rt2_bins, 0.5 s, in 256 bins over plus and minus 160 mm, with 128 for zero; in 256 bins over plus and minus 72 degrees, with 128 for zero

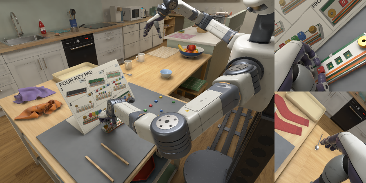R 615 -108 402, 0 0 -100, 100 0 0, 96, tips 15 -12 123, 21 106 124, 4 106 125, -13 107 122, -28 104 102. L 585 395 26, 0 0 -100, -97 23 0, 8, tips 18 -30 107, 18 -63 109, 6 -43 70, -9 -40 62, -22 -40 56. Base. Camera 99 828 633, 49 -70 -53, -83 -56 -3

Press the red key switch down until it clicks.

0 128 128 128 128 128 128 0 128 128 128 128 128 128 128 128 128 128 128 128 128 128 128 121 129 139 128 128 128 234 128 128 128 128 128 127 128 129 130 128 128 130 128 128 129 128 128 128
